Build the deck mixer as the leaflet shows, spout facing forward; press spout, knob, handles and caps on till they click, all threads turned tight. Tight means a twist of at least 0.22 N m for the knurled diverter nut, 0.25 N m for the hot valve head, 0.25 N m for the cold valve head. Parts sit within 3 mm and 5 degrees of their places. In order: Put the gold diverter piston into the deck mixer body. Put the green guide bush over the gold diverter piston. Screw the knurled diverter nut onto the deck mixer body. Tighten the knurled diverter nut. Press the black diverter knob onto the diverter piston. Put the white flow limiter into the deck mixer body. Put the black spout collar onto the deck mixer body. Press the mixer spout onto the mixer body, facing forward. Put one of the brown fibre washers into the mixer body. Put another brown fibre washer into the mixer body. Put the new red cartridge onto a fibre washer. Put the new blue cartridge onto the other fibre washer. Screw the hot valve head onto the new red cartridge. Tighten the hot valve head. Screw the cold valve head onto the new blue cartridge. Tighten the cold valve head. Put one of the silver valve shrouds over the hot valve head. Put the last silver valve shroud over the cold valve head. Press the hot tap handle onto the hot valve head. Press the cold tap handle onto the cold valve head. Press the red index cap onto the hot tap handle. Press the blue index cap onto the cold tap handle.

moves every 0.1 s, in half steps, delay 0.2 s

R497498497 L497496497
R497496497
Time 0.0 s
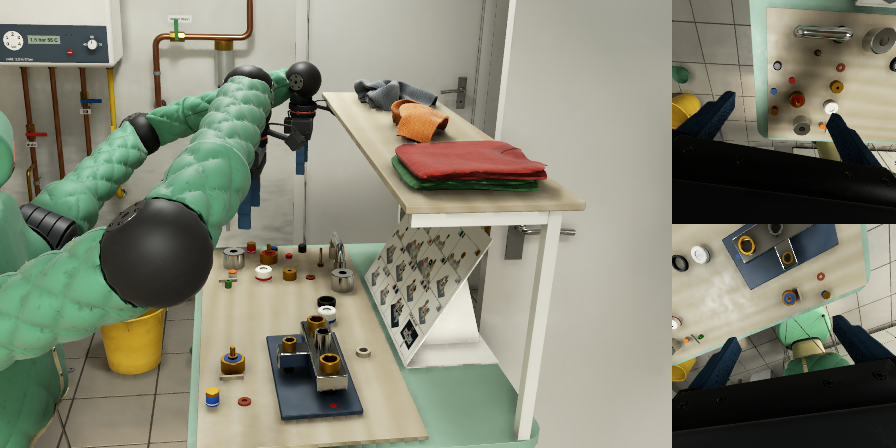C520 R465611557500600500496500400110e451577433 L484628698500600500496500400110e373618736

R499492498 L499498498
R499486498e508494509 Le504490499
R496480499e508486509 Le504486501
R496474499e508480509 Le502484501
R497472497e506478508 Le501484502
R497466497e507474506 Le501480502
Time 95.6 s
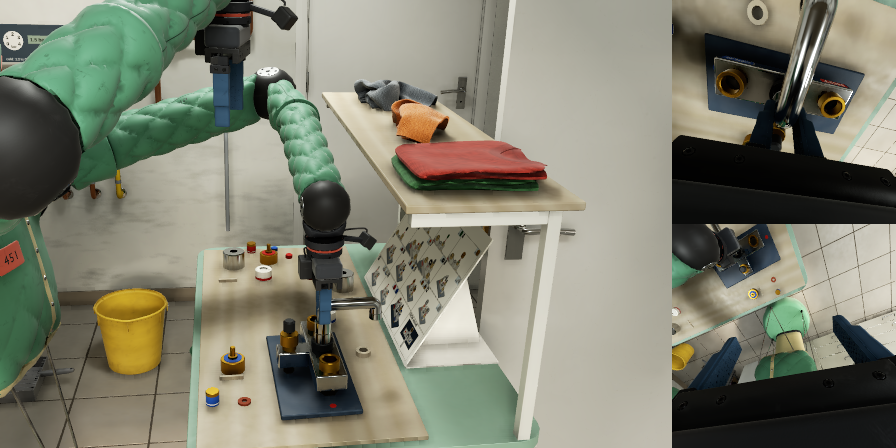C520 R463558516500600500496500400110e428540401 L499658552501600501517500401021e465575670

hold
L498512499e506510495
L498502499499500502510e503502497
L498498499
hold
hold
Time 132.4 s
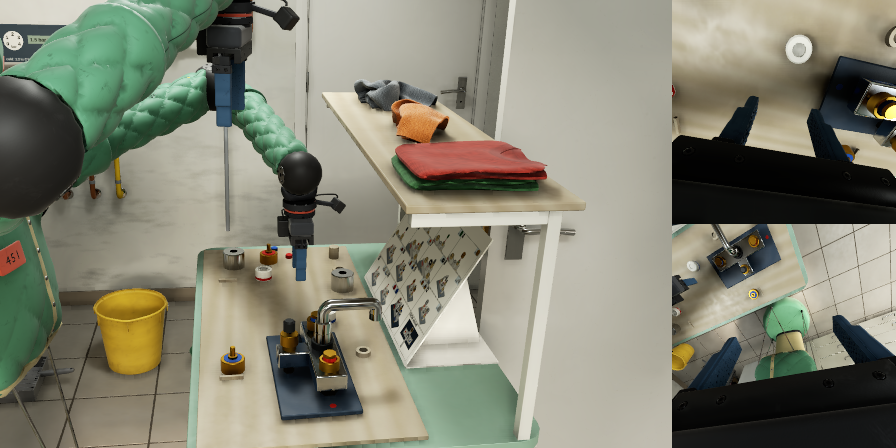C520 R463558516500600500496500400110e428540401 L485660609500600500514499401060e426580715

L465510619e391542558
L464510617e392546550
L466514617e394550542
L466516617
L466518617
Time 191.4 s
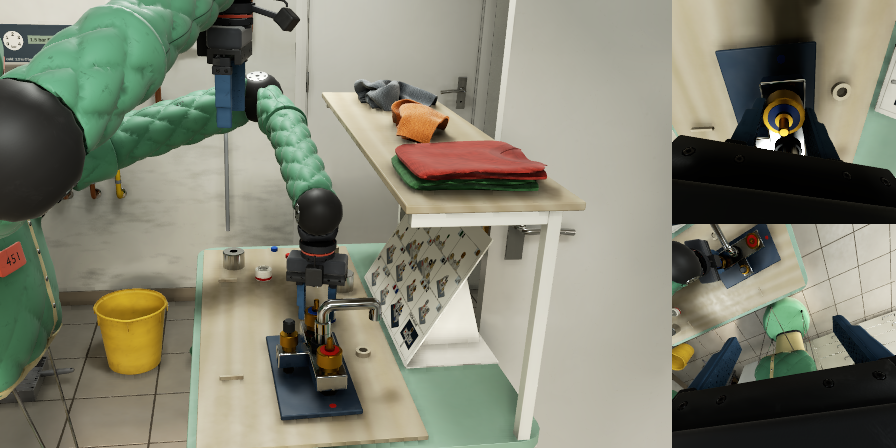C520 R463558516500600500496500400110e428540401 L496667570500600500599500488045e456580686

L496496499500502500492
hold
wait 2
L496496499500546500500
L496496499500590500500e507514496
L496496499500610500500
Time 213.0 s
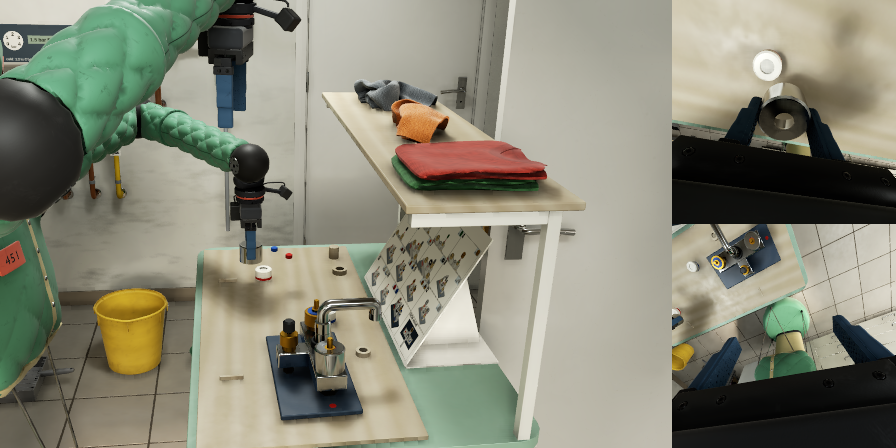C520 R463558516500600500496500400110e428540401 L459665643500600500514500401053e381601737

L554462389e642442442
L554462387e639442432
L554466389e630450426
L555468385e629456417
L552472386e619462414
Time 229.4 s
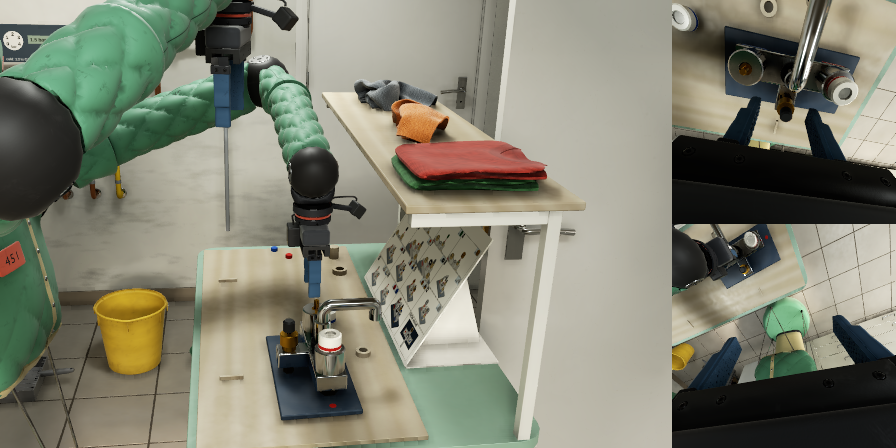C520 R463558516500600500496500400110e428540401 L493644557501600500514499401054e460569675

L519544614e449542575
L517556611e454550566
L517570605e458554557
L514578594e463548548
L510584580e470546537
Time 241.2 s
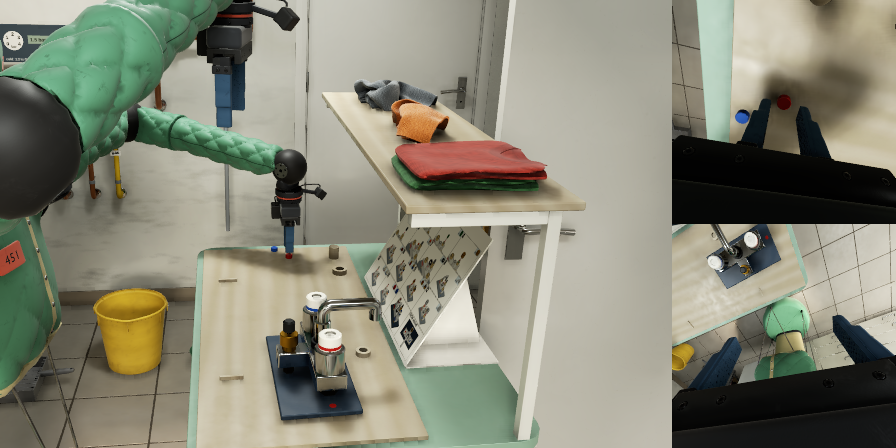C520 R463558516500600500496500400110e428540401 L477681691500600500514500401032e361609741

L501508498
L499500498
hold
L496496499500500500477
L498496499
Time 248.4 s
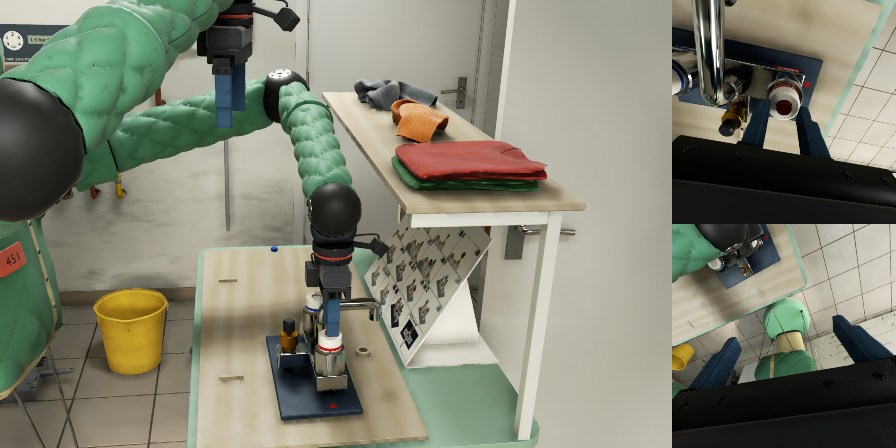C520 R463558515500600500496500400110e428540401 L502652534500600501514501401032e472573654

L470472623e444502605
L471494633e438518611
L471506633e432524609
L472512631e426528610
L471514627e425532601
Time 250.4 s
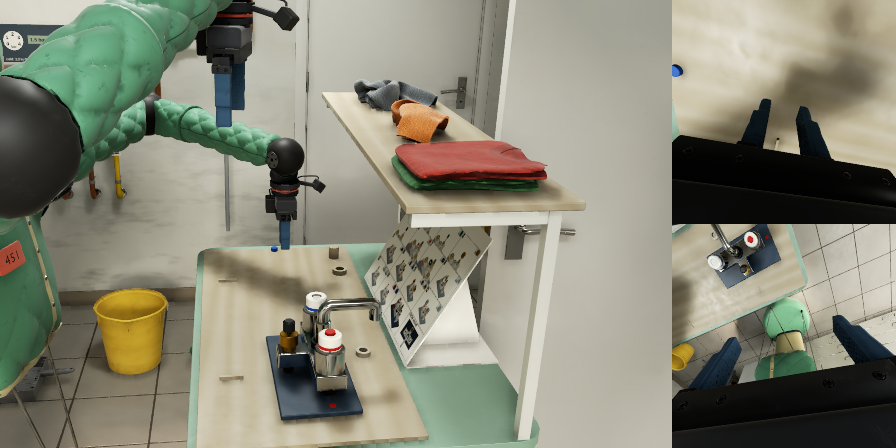C520 R463558516500600500496500400110e428540401 L475667664500600500513500401032e376604738

L470540623
Re508502507 L473538613e435528502
L478532598
L486522571
L490514541
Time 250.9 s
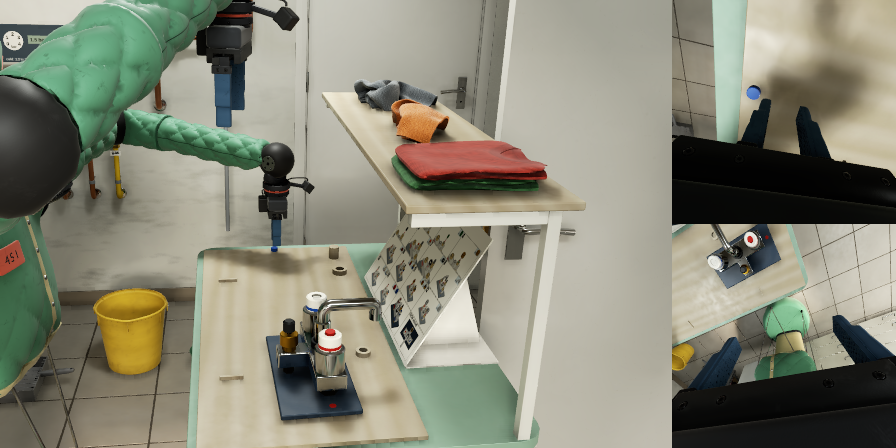C520 R463558516500600500496500400110e428540401 L468677695500600500513500401032e352612741

L496502513
hold
hold
hold
hold
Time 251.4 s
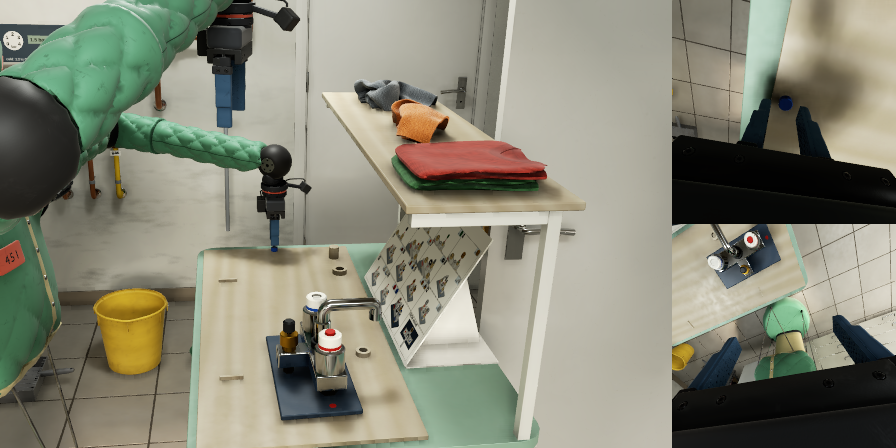C520 R463558516500600500496500400110e428540401 L467681703500600500513500401032e346614741

hold
L497496495
hold
hold
hold
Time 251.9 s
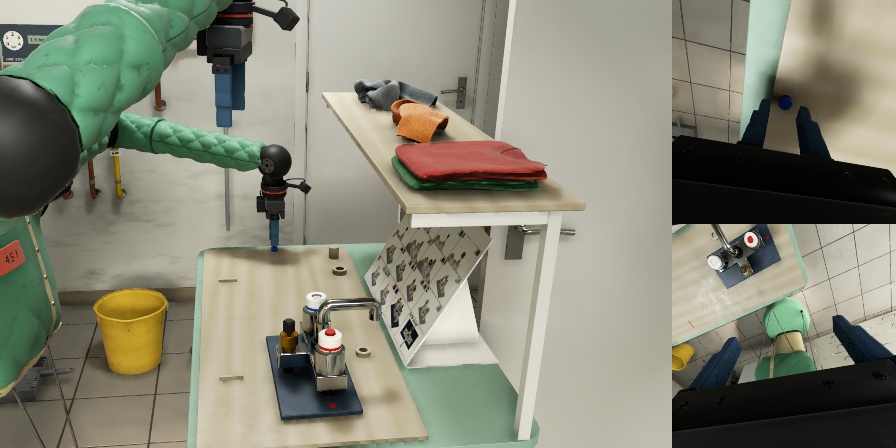C520 R463558516500600500496500400110e428540401 L467681703500600500514500401032e346614741

L499510498
L499522498
L499520498
L499508498
L499500498
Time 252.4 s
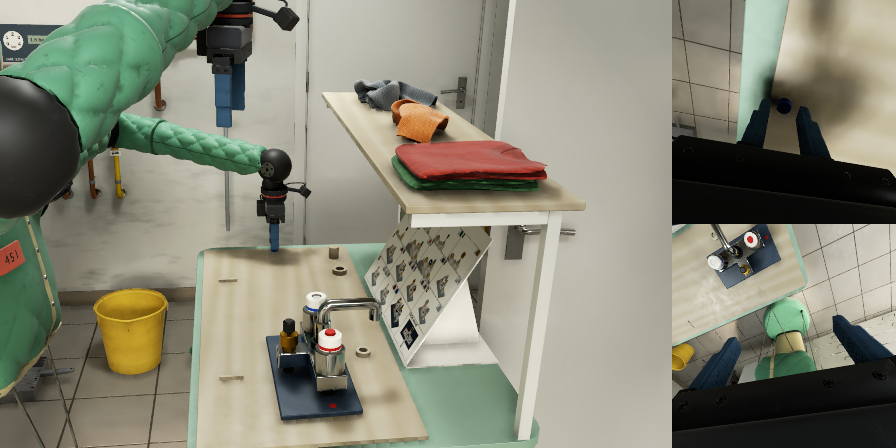C520 R463558516500600500496500400110e428540401 L467684702500600500514500401032e347614741

hold
L498496499500500500477
hold
hold
hold
hold
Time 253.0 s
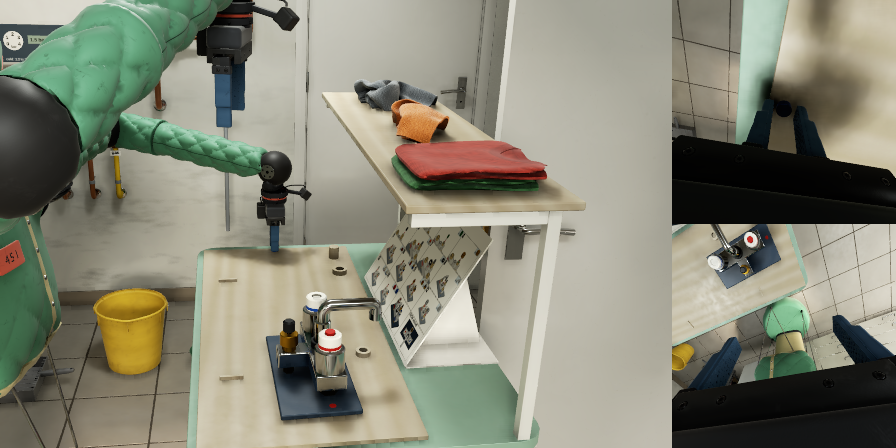C520 R463558516500600500496500400110e428540401 L467685702500600500514500401017e347614741

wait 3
L499482498
L500466492
L506458458
L515456419
L522458390
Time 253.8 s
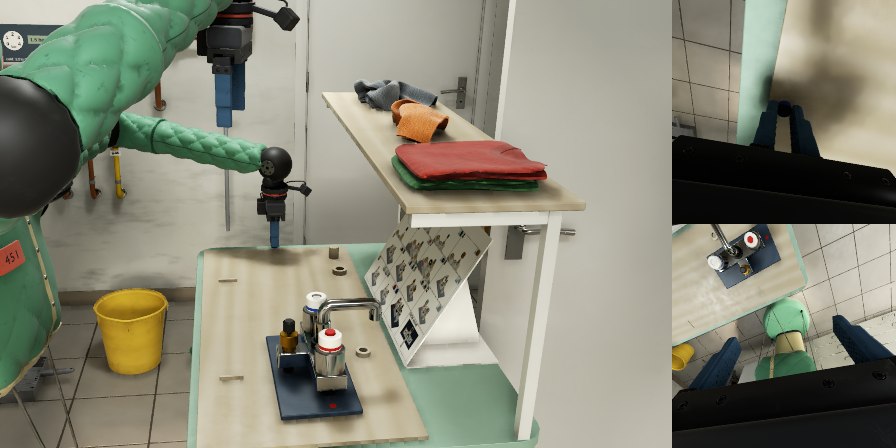C520 R463558516500600500496500400110e428540401 L467681701500600500514500401016e347614741

L525460380
L525464378
L526464374
L526464376e608460482
L525464378e614454475
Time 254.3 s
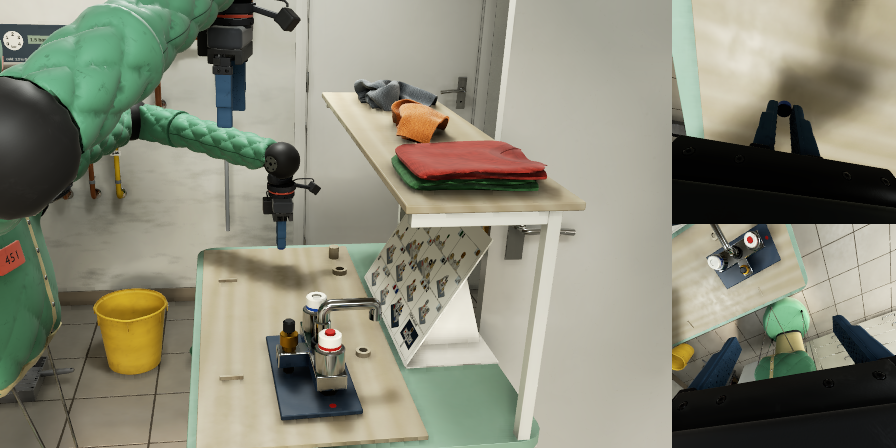C520 R463558516500600500496500400110e428540401 L473671672500600501514501401016e365608740

L524464376e615452471
L523466378e617456463
L525466378e619456456
L525468378e619458449
L526468376e619456441
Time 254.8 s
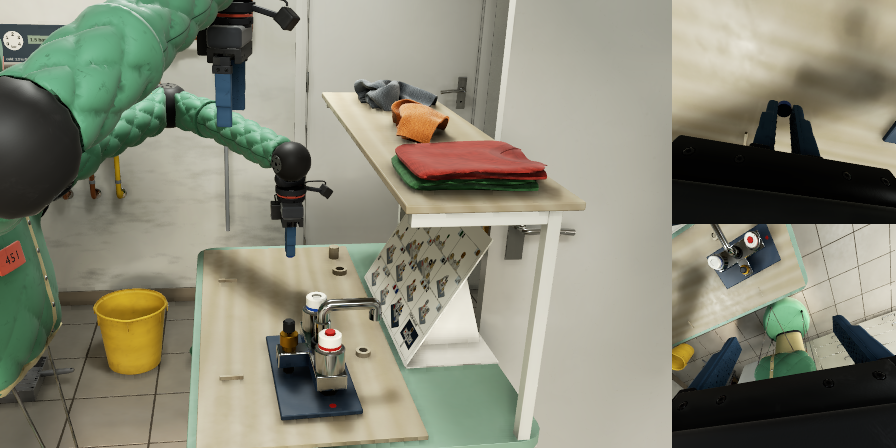C520 R463558516500600500496500400110e428540401 L480663640500600501514501401016e393597734

L524468376e617458434
L523468378e613460429
L524468376e611460420
L526470376e606462416
L526472376e604468410
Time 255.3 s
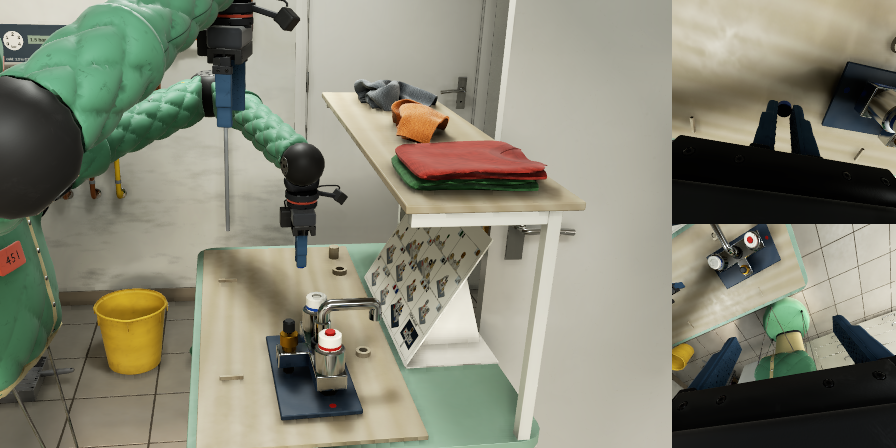C520 R463558516500600500496500400110e428540401 L487655608499600500514501401016e422585718

L523474378e600474402
L523478380e591474402
L519490401
L514496429
L507500462
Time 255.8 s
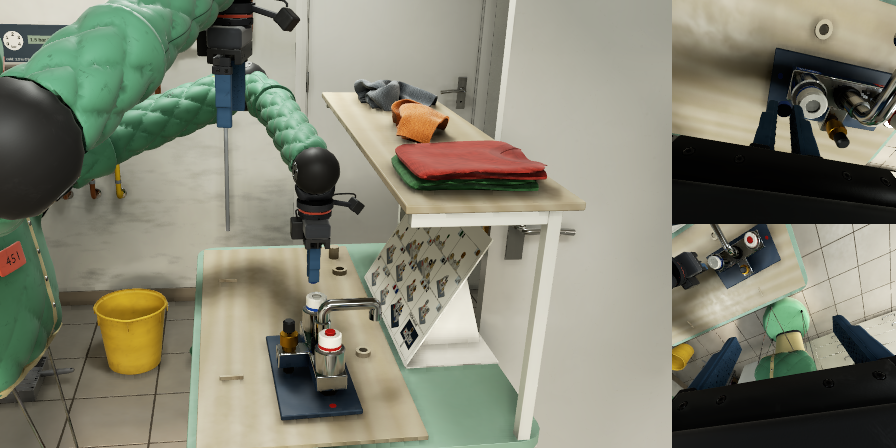C520 R463558516500600500496500400110e428540401 L494650577499600501514501401016e447576695

hold
hold
hold
hold
hold
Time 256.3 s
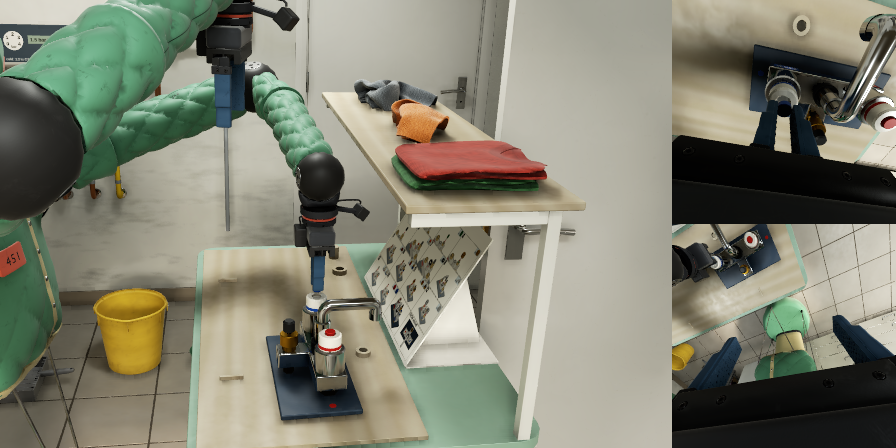C520 R463558516500600500496500400110e428540401 L496650570500600500514500401016e453575687

hold
hold
L498498501
hold
hold
hold
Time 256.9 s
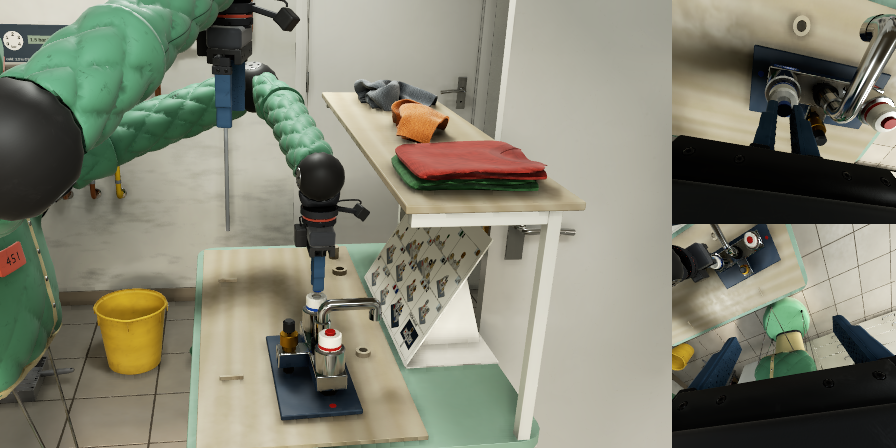C520 R463558516500600500496500400110e428540401 L496650570500600500514500401016e453575687

L496504499
L496512499
L496514499
L498512499
L498512499
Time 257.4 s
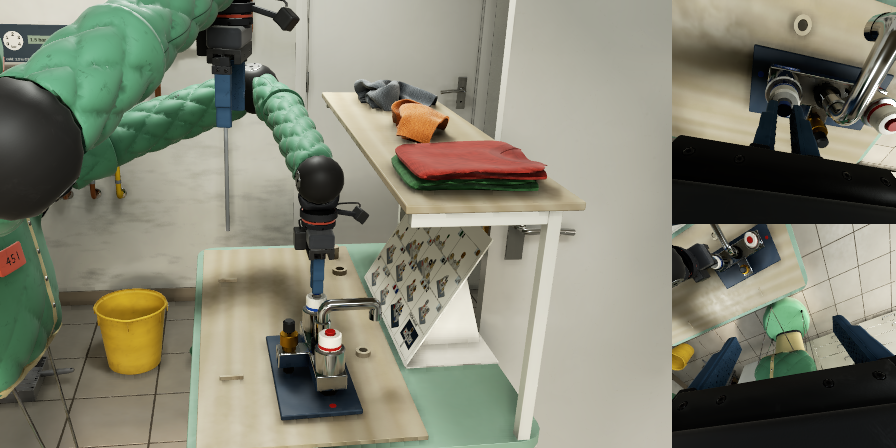C520 R463558516500600500496500400110e428540401 L495652570500600500514500401016e453576687

L498516499
L496518499
L498526499
L498528499500500500500
hold
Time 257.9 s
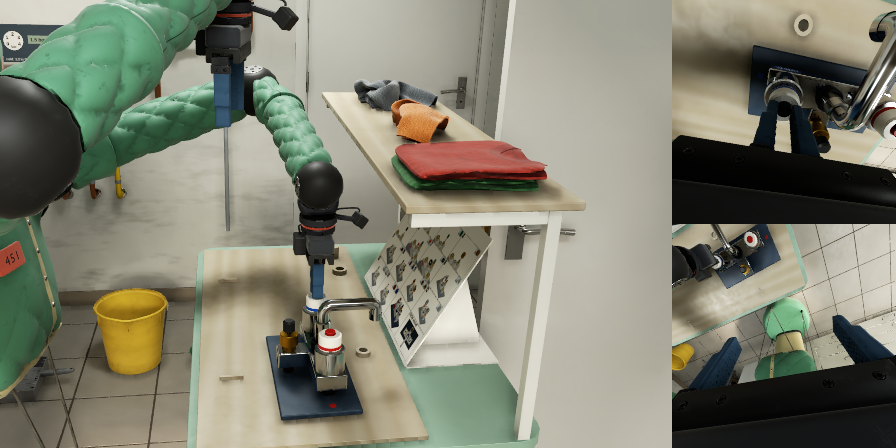C520 R463558516500600500496500400110e428540401 L495654570500600500514500401016e454577687

hold
hold
L498512499e506504495
L498500499500500500511
L498498499
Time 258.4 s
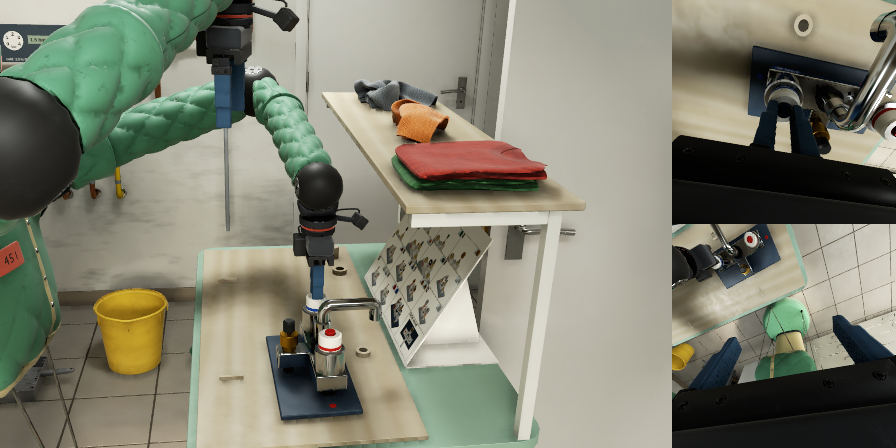C520 R463558516500600500496500400110e428540401 L495655570500600500514500401016e454578687

hold
hold
L496496499
L496488499
L492474498500500500540
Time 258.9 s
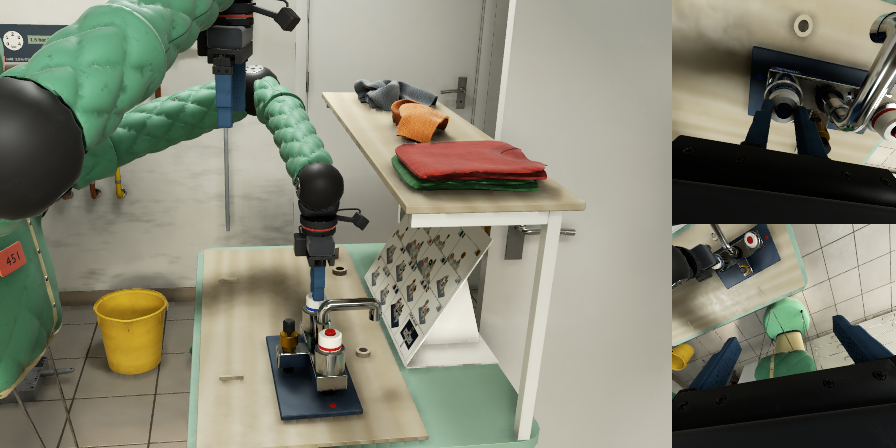C520 R463558516500600500496500400110e428540401 L496655570500600500513500401027e454577687

L476444497500500500540
L458416494500500500540e487466502
L444398492500500500540e482456503
L440396491500500500522e481454501
L450414492e485464500
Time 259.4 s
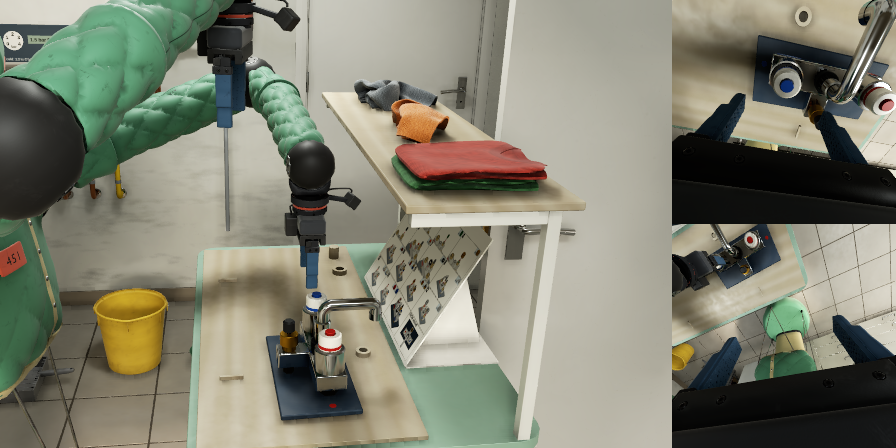C520 R463558516500600500496500400110e428540401 L490642569500600500514500401099e451572688

L464436494e490472497
L482466497e499490496
hold
hold
hold
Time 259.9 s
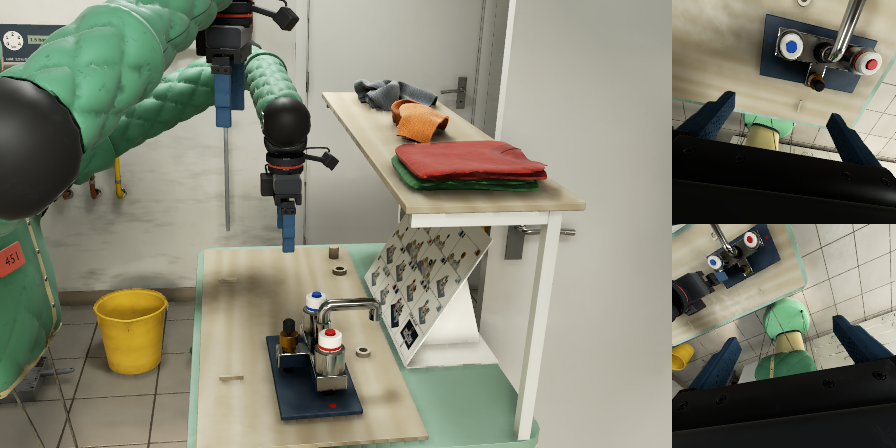C520 R463558516500600500496500400110e428540401 L480625568500600500513500401110e447562689

hold
hold
hold
hold
hold
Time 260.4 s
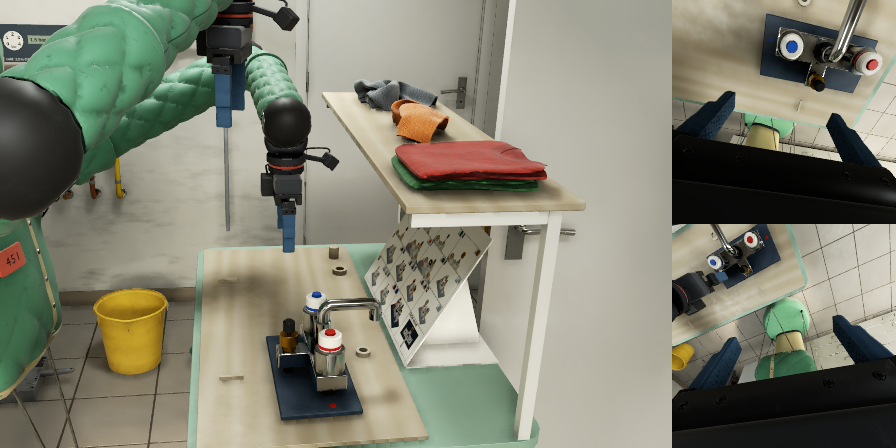C520 R463558516500600500496500400110e428540401 L481625568500600500513500401110e447562689

hold
hold
hold
hold
hold
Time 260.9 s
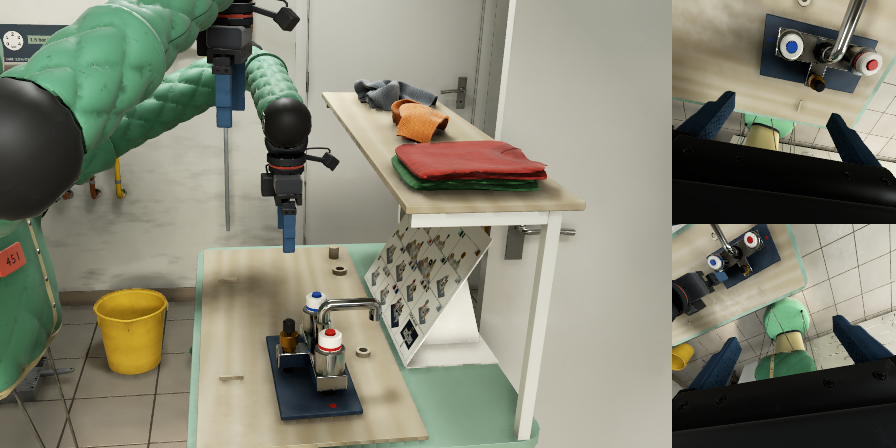C520 R463558516500600500496500400110e428540401 L481625568500600500513500401110e447562689

hold
hold
hold
hold
hold
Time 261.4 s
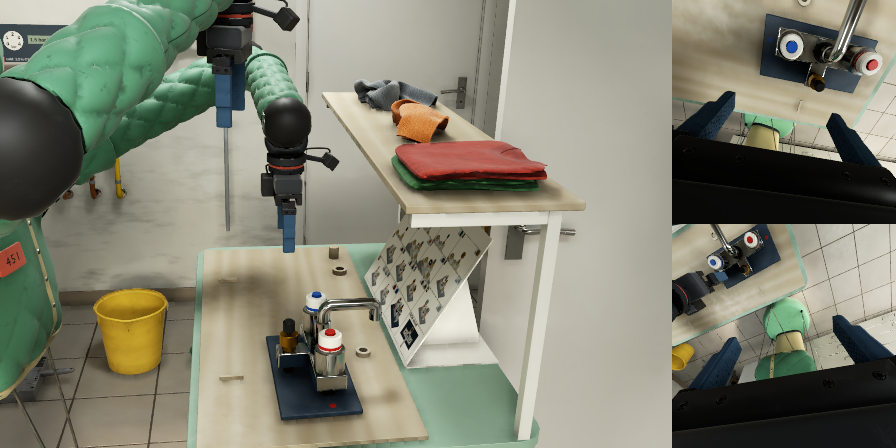C520 R463558516500600500496500400110e428540401 L481625568500600500513500401110e447562689

done
